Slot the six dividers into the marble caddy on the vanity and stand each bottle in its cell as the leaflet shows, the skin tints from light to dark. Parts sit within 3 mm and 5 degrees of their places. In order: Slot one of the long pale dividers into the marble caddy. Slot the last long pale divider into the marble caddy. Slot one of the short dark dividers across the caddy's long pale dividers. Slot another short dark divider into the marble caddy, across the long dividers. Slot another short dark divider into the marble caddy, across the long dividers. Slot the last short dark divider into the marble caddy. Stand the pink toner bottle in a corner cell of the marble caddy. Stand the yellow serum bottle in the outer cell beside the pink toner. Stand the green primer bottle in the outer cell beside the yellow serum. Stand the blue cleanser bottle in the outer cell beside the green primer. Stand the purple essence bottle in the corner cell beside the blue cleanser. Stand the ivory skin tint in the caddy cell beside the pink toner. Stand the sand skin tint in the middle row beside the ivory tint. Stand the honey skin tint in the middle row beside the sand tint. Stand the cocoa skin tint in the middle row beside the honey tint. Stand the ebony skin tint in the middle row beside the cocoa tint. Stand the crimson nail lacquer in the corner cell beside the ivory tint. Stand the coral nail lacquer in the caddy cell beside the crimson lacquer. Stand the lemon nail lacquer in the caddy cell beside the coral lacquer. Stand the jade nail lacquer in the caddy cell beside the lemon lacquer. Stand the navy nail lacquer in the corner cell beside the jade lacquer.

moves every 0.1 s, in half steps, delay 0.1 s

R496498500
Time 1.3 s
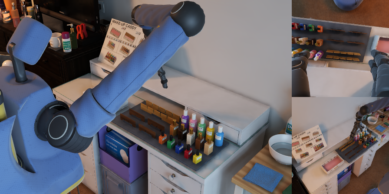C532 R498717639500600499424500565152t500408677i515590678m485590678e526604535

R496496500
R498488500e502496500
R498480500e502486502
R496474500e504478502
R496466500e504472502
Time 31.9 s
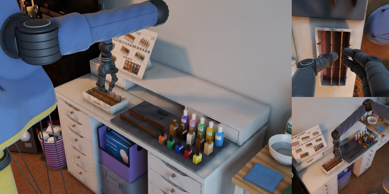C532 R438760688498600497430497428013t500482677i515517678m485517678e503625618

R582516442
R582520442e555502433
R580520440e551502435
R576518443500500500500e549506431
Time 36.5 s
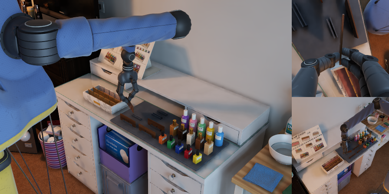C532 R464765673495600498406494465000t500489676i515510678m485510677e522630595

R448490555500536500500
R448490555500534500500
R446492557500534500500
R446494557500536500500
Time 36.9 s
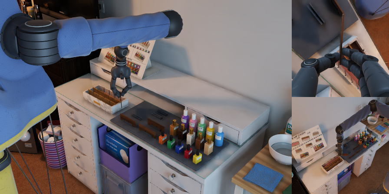C532 R453764686494600499400494492000t500489676i515510678m485510677e514633605

R448494557502536500500e455520546
R448496557502536498500e453514546
R448496557502536498500
R448498555500534500500
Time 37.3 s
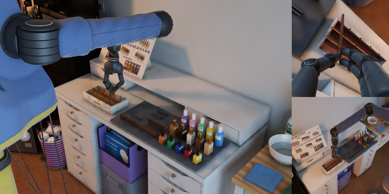C532 R442763699494600500402494520000t500489676i515510678m485510677e504637616

R448500557500534500500
R448502557502536500500
R450502555502536500500
R455504550500534500500
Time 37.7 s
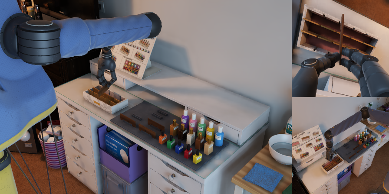C532 R431763712494600502411494546000t500489676i515510678m485510677e493642625

R460504542500532500500e451516531
R471504531502524498500
R480506522502516498500
R487506511502508500500
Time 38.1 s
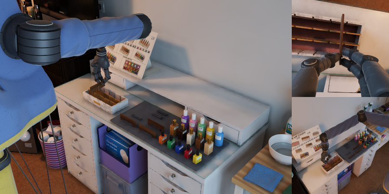C532 R423765722495600503425494565000t500489676i515510678m485510677e482645632

R494504501
hold
hold
R498498500
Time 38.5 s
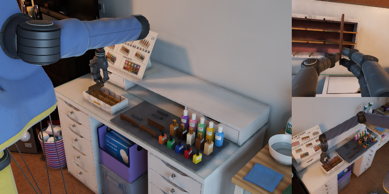C532 R422766723494600504427494568000t500489676i515510678m485510677e481647633

hold
hold
R498502500500502500500
R500506502
R498506502500502500500
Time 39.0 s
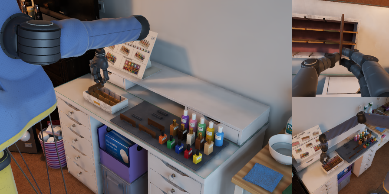C532 R422767724494600504428493569000t500489676i515510678m485510677e481647633

R498506502
R498504500
R498504500
R498504500
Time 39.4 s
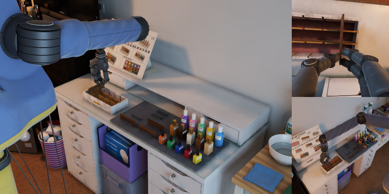C532 R422769724494600504428493569000t500489676i515510678m485510677e480648633

R496506500
R496506500
R498506498
R498502498
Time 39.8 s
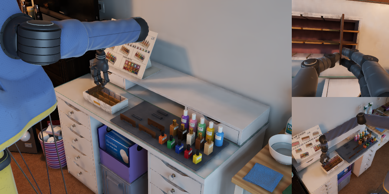C532 R422771724494600504428493569000t500489676i515510678m485510677e480649633

hold
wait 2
R496506500t500520490i500483493m500484493
R498512500t500515493i500487495m500488495
R498514498504500498500t500512495i500489496m500490496
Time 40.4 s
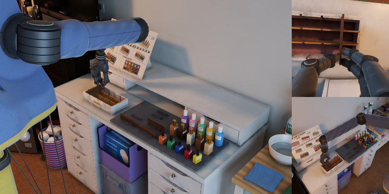C532 R422772724494600504428493569000t500489676i515510678m485510677e479650633

R498512498512500499500t500510496i500491497m500492497
R499512494522500498500t500508496i500492497m500493497
R501510492532500497500t500507496i500493497m500494497
R499512494538500498500t500507497i500494497m500495497e564522444
